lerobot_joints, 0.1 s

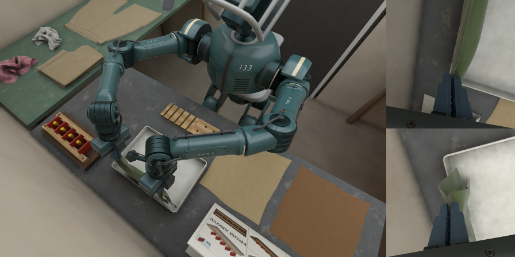R joints 104 25 -92 68 -90 87 -47, 616 -155 961, 27 1 -96, -96 0 -27, 3. L joints 109 8 -100 56 98 -83 -42, 618 41 963, 28 0 -96, -96 1 -28, 2. Torso joints 266. Base. Camera 646 223 1576, -38 -31 -87, -57 82 -4
{"right_j1.pos": 104.4, "right_j2.pos": 25.4, "right_j3.pos": -92.0, "right_j4.pos": 67.9, "right_j5.pos": -89.9, "right_j6.pos": 86.9, "right_j7.pos": -47.4, "right_grip.pos": 2, "left_j1.pos": 108.6, "left_j2.pos": 7.6, "left_j3.pos": -100.5, "left_j4.pos": 56.5, "left_j5.pos": 97.8, "left_j6.pos": -82.8, "left_j7.pos": -42.2, "left_grip.pos": 2, "t1.pos": 266.1, "forward.pos": 0.0, "left.pos": 0.0, "turn_left.pos": 0.0}

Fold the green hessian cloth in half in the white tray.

{"right_j1.pos": 103.9, "right_j2.pos": 27.4, "right_j3.pos": -92.5, "right_j4.pos": 72.8, "right_j5.pos": -90.9, "right_j6.pos": 85.6, "right_j7.pos": -44.5, "right_grip.pos": 5, "left_j1.pos": 108.9, "left_j2.pos": 9.4, "left_j3.pos": -101.8, "left_j4.pos": 61.3, "left_j5.pos": 97.6, "left_j6.pos": -81.1, "left_j7.pos": -38.9, "left_grip.pos": 0, "t1.pos": 267.1, "forward.pos": 0.0, "left.pos": -0.2, "turn_left.pos": 0.0}
